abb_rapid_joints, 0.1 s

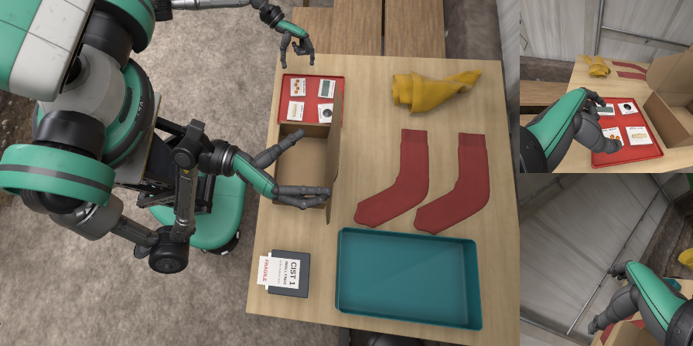R joints 34 19 -27 137 -22 -86 123, 518 -134 465, 90 44 -7, 44 -90 -1, 96, tips 15 -12 123, 21 106 124, 4 106 125, -13 107 122, -28 104 102. L joints -12 45 15 101 90 -48 6, 462 330 111, 14 -73 -67, -99 -16 -4, 50, tips 15 -3 125, 15 -91 125, 6 -44 74, -10 -41 66, -21 -39 60. Torso joints 296. Base. Camera 501 -318 996, -13 28 -95, 99 12 -10
T_ROB_R: MoveAbsJ [34.0,19.2,-27.3,137.2,-22.4,-85.5,122.8], vmax, fine, tool0;
T_ROB_R: g_MoveTo 96.0;
T_ROB_R: Set_thumb [14.9,-12.0,123.1];
T_ROB_R: Set_index [21.1,105.6,124.2];
T_ROB_R: Set_middle [3.9,106.3,125.3];
T_ROB_R: Set_ring [-12.5,106.7,121.6];
T_ROB_R: Set_little [-28.1,104.4,102.2];
T_ROB_L: MoveAbsJ [-11.8,44.6,14.6,101.3,89.9,-48.2,6.2], vmax, fine, tool0;
T_ROB_L: g_MoveTo 49.8;
T_ROB_L: Set_thumb [15.4,-2.7,124.5];
T_ROB_L: Set_index [15.1,-91.0,125.2];
T_ROB_L: Set_middle [6.0,-43.8,74.4];
T_ROB_L: Set_ring [-9.7,-40.6,66.1];
T_ROB_L: Set_little [-21.5,-39.0,59.9];
Set_torso [296.4];
Set_base [0.0,0.0,0.0];

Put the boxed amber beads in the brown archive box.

T_ROB_L: MoveAbsJ [-8.0,46.7,9.5,97.2,86.6,-49.1,3.5], vmax, fine, tool0;
T_ROB_L: g_MoveTo 49.4;
T_ROB_L: Set_thumb [15.3,-2.5,124.5];
T_ROB_L: Set_index [14.5,-91.0,125.4];
T_ROB_L: Set_middle [6.0,-43.9,74.4];
T_ROB_L: Set_ring [-9.8,-40.8,66.1];
T_ROB_L: Set_little [-20.4,-39.0,59.9];
